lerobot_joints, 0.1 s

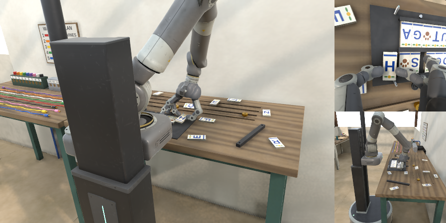R joints 65 35 63 130 -42 58 -88, 400 -18 889, -20 20 -96, 4 98 20, 27, tips 0 -28 158, 30 95 176, 0 22 160, -30 96 176. Torso joints 731. Base. Camera -601 -505 1382, 80 46 -38, 47 -88 -6
{"j1.pos": 65.3, "j2.pos": 35.1, "j3.pos": 62.8, "j4.pos": 129.6, "j5.pos": -41.8, "j6.pos": 57.7, "j7.pos": -87.9, "grip.pos": 18, "thumb_x.pos": 0.0, "thumb_y.pos": -27.6, "thumb_z.pos": 157.8, "index_x.pos": 30.3, "index_y.pos": 95.3, "index_z.pos": 176.2, "middle_x.pos": 0.0, "middle_y.pos": 22.5, "middle_z.pos": 160.4, "ring_x.pos": -30.3, "ring_y.pos": 95.7, "ring_z.pos": 176.1, "t1.pos": 731.1, "forward.pos": 0.0, "left.pos": 0.0, "turn_left.pos": 0.0}

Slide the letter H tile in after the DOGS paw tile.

{"j1.pos": 63.2, "j2.pos": 36.5, "j3.pos": 60.9, "j4.pos": 129.7, "j5.pos": -43.2, "j6.pos": 56.9, "j7.pos": -87.2, "grip.pos": 8, "thumb_x.pos": 0.0, "thumb_y.pos": -22.7, "thumb_z.pos": 155.7, "index_x.pos": 30.3, "index_y.pos": 95.6, "index_z.pos": 175.6, "middle_x.pos": 0.0, "middle_y.pos": 15.5, "middle_z.pos": 157.4, "ring_x.pos": -30.3, "ring_y.pos": 95.3, "ring_z.pos": 176.3, "t1.pos": 731.1, "forward.pos": -0.1, "left.pos": 0.0, "turn_left.pos": 0.0}
